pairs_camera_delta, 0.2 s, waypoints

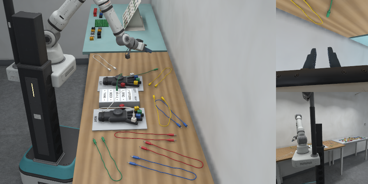R 67 -270 2199, 71 23 67, -64 -21 74, 28. Base. Camera 1051, 1 -86 -51

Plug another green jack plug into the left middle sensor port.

position x=+10 y=+33 z=+41 rotation rx=+6.9 ry=+2.7 rz=+9.7 | base forward=+0 left=+0 turn_left=+0.0
